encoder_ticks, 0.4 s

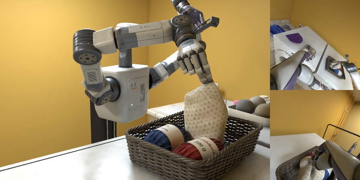R joints -33 139 53 87 73 -88 107, 629 -380 1521, 48 -9 -87, 31 -92 26, 2, tips 21 31 127, 21 49 121, 4 47 118, -10 40 66, -21 39 60. L joints 135 45 -56 101 108 -92 126, 361 92 1700, 17 -89 -42, -90 -31 30, 96, tips 15 12 123, 21 -106 124, 4 -106 125, -13 -107 122, -28 -104 102. Torso joints 879. Camera 880 -1078 1651, -57 79 -22, 81 58 1
1677,3625,2649,3034,2876,1044,3270,2,21,31,127,21,49,121,4,47,118,-10,40,66,-21,39,60,3582,2564,1405,3199,3274,1005,3483,96,15,12,123,21,-106,124,4,-106,125,-13,-107,122,-28,-104,102,879

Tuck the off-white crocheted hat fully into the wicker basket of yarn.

1665,3611,2635,3074,2861,1055,3310,0,20,39,125,21,46,120,4,46,118,-10,41,66,-21,39,60,3583,2565,1406,3200,3274,1004,3483,96,15,12,123,21,-106,124,4,-106,125,-13,-107,122,-28,-104,102,879
